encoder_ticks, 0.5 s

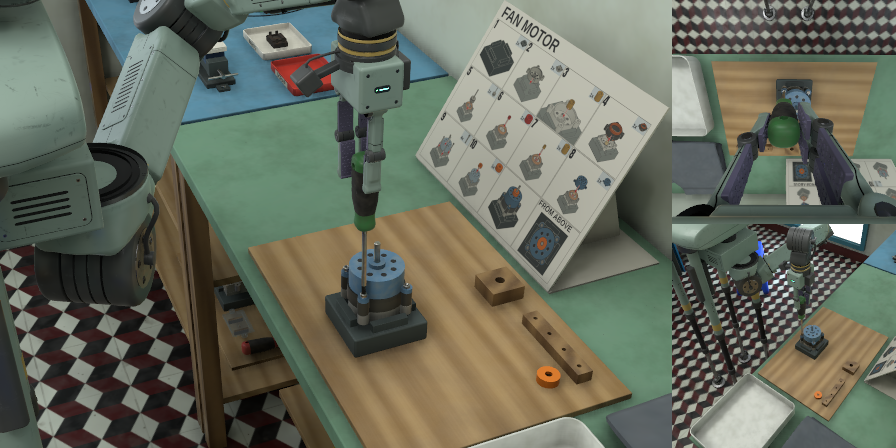R joints -61 111 51 117 50 111 108, 537 -30 276, 0 0 -100, 0 100 0, 31. Torso joints 601. Base. Camera 122 -944 864, 32 77 -55, 92 -38 0
1355,3314,2623,3381,2620,3313,3280,31,601,0,0,2048

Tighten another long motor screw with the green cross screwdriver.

1373,3286,2611,3383,2633,3339,3759,22,600,0,0,2048
